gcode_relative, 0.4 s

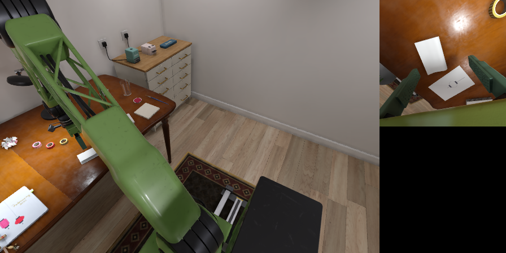R 836 -133 95, 0 0 -100, 95 -30 0, 104. Base. Camera -17 125 852, 38 -61 -70, -85 -52 0

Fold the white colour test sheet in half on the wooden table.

M2
